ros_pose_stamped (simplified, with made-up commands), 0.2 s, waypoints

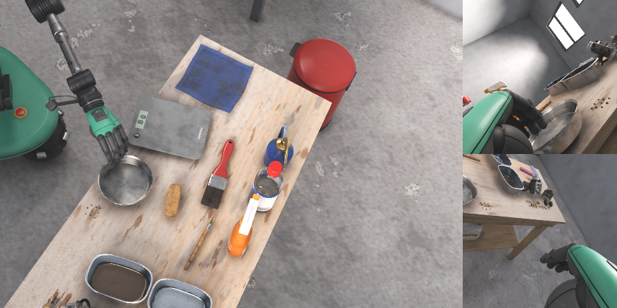R 423 83 938, 0 0 -100, 100 0 0, 96, tips 15 -12 123, 21 106 124, 4 106 125, -13 107 122, -28 104 102. L 577 384 773, 63 14 -77, -74 -19 -64, 24, tips 15 -29 124, 21 -67 125, 4 -68 125, -12 -67 122, -28 -69 109. Camera 1355 284 2385, -39 24 -89, 29 95 13
right_pose: {position: {x: 0.4227, y: 0.0831, z: 0.9384}, orientation: {x: -0.707, y: -0.707, z: 0.000, w: 0.000}}
right_gripper: {position: 0.0960}
right_thumb: {thumb_x: 0.0149, thumb_y: -0.0120, thumb_z: 0.1231}
right_index: {index_x: 0.0211, index_y: 0.1056, index_z: 0.1242}
right_middle: {middle_x: 0.0039, middle_y: 0.1063, middle_z: 0.1253}
right_ring: {ring_x: -0.0126, ring_y: 0.1067, ring_z: 0.1216}
right_little: {little_x: -0.0282, little_y: 0.1043, little_z: 0.1022}
left_pose: {position: {x: 0.5769, y: 0.3837, z: 0.7733}, orientation: {x: -0.739, y: 0.580, z: -0.219, w: 0.264}}
left_gripper: {position: 0.0240}
left_thumb: {thumb_x: 0.0153, thumb_y: -0.0287, thumb_z: 0.1236}
left_index: {index_x: 0.0209, index_y: -0.0674, index_z: 0.1247}
left_middle: {middle_x: 0.0041, middle_y: -0.0680, middle_z: 0.1250}
left_ring: {ring_x: -0.0125, ring_y: -0.0668, ring_z: 0.1217}
left_little: {little_x: -0.0277, little_y: -0.0687, little_z: 0.1092}

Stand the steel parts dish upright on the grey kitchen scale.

right_pose: {position: {x: 0.4225, y: 0.0831, z: 0.9384}, orientation: {x: -0.707, y: -0.707, z: 0.000, w: 0.000}}
left_pose: {position: {x: 0.5846, y: 0.3848, z: 0.7615}, orientation: {x: -0.739, y: 0.580, z: -0.219, w: 0.265}}
left_gripper: {position: 0.0191}
left_thumb: {thumb_x: 0.0152, thumb_y: -0.0304, thumb_z: 0.1239}
left_index: {index_x: 0.0210, index_y: -0.0639, index_z: 0.1250}
left_middle: {middle_x: 0.0041, middle_y: -0.0633, middle_z: 0.1253}
left_ring: {ring_x: -0.0124, ring_y: -0.0625, ring_z: 0.1217}
left_little: {little_x: -0.0277, little_y: -0.0645, little_z: 0.1092}
